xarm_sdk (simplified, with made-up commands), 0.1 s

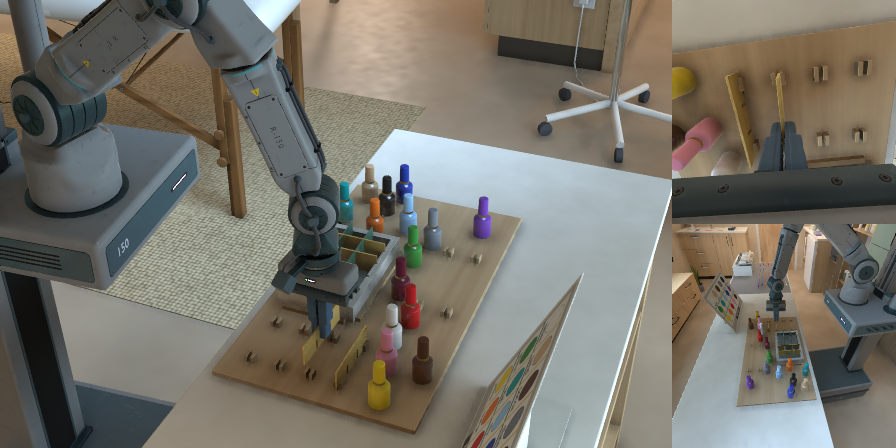R 491 -62 67, 1 -1 -100, -99 14 -1, 2. Base. Camera 897 -1148 1043, -27 78 -56, 95 31 -3
arm.set_servo_cartesian([491.0, -62.4, 66.7, -179.3, -0.2, -98.1])
arm.set_gripper_position(17)
base.move(0.0, 0.0, 0.0)

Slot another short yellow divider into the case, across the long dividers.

arm.set_servo_cartesian([486.4, -37.0, 96.6, -179.7, -0.1, -110.6])
arm.set_gripper_position(3)
base.move(-0.1, 0.0, 0.0)
